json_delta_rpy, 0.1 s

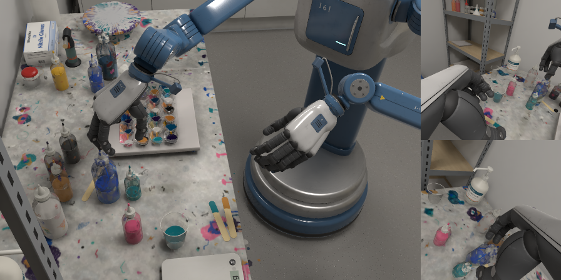R 947 -209 265, -1 0 -100, 94 -35 -1, 65, tips 22 22 177, 33 108 178, 9 109 178, -14 57 94, -30 56 84. L 707 85 266, 22 -66 -72, -97 -25 -7, 76, tips 22 -21 176, 30 -117 178, 6 -120 178, -18 -122 173, -39 -124 155. Camera 1486 471 1180, -55 -40 -73, -61 79 3

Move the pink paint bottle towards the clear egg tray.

{"right": {"position": {"x": 14.5, "y": 15.1, "z": -5.6}, "rotation": {"roll": 0.0, "pitch": 0.1, "yaw": -1.8}, "grip": 0.44, "thumb": {"thumb_x": -0.4, "thumb_y": -3.4, "thumb_z": 0.6}, "index": {"index_x": 0.4, "index_y": 2.9, "index_z": 0.4}, "middle": {"middle_x": 0.0, "middle_y": 1.7, "middle_z": 0.8}, "ring": {"ring_x": -1.0, "ring_y": -0.5, "ring_z": 1.5}, "little": {"little_x": -0.2, "little_y": -0.5, "little_z": 1.7}}, "left": {"position": {"x": 4.5, "y": -7.8, "z": -11.7}, "rotation": {"roll": -3.9, "pitch": -0.6, "yaw": 1.1}, "grip": 0.64, "index": {"index_x": 0.0, "index_y": -0.4, "index_z": 0.9}, "ring": {"ring_x": -1.0, "ring_y": -0.1, "ring_z": 0.0}}}
